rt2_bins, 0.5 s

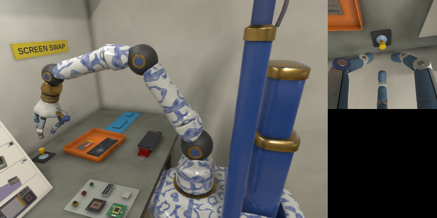R 659 44 132, 39 3 -92, 56 79 26, 40, tips 0 -28 147, 24 14 146, -24 14 147. Base. Camera 18 598 505, 24 -90 -38, -97 -25 -1

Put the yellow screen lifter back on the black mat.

1 128 128 128 128 128 128 183 128 128 128 128 128 128 128 128 128 128 128 128
